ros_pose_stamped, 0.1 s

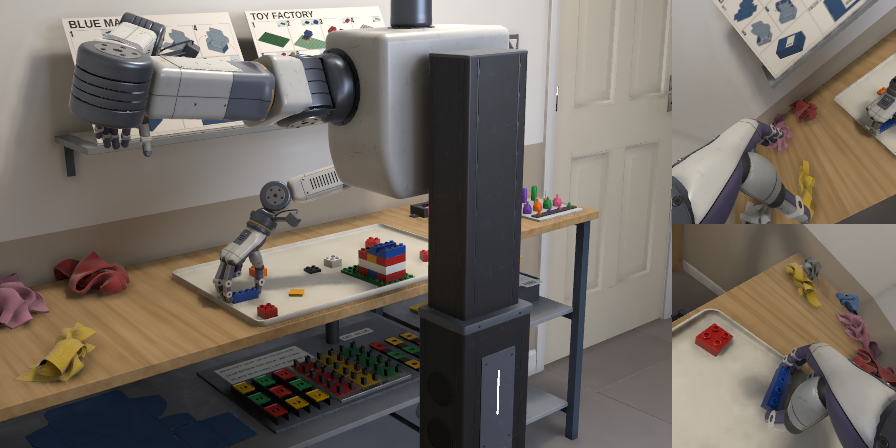R 483 116 21, 0 0 -100, 1 100 0, 59, tips 15 11 125, 23 85 126, 6 85 125, -10 40 65, -22 40 59. L 380 381 397, 0 0 -100, -100 0 0, 96, tips 15 12 123, 21 -106 124, 4 -106 125, -13 -107 122, -28 -104 102. Base. Camera -1052 956 658, 78 -56 -27, -59 -81 -3
right_pose: {position: {x: 0.4834, y: 0.1162, z: 0.0214}, orientation: {x: -0.004, y: -1.000, z: 0.002, w: 0.001}}
right_gripper: {position: 0.0592}
right_thumb: {thumb_x: 0.0153, thumb_y: 0.0112, thumb_z: 0.1246}
right_index: {index_x: 0.0235, index_y: 0.0854, index_z: 0.1255}
right_middle: {middle_x: 0.0064, middle_y: 0.0853, middle_z: 0.1254}
right_ring: {ring_x: -0.0102, ring_y: 0.0401, ring_z: 0.0653}
right_little: {little_x: -0.0215, little_y: 0.0396, little_z: 0.0586}
left_pose: {position: {x: 0.3796, y: 0.3805, z: 0.3967}, orientation: {x: 0.708, y: -0.707, z: 0.000, w: 0.000}}
left_gripper: {position: 0.0960}
left_thumb: {thumb_x: 0.0150, thumb_y: 0.0120, thumb_z: 0.1231}
left_index: {index_x: 0.0211, index_y: -0.1057, index_z: 0.1242}
left_middle: {middle_x: 0.0040, middle_y: -0.1062, middle_z: 0.1253}
left_ring: {ring_x: -0.0126, ring_y: -0.1069, ring_z: 0.1215}
left_little: {little_x: -0.0282, little_y: -0.1044, little_z: 0.1022}
base: {forward: 0.0000, left: 0.0000, turn_left: 0.000}

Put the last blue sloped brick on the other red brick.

right_pose: {position: {x: 0.4834, y: 0.1162, z: 0.0234}, orientation: {x: -0.004, y: -1.000, z: 0.001, w: 0.001}}
right_gripper: {position: 0.0429}
right_thumb: {thumb_x: 0.0183, thumb_y: 0.0526, thumb_z: 0.1130}
right_index: {index_x: 0.0225, index_y: 0.0645, index_z: 0.1225}
right_middle: {middle_x: 0.0059, middle_y: 0.0644, middle_z: 0.1204}
right_ring: {ring_x: -0.0102, ring_y: 0.0401, ring_z: 0.0629}
right_little: {little_x: -0.0213, little_y: 0.0395, little_z: 0.0562}
base: {forward: 0.0000, left: -0.0001, turn_left: 0.000}
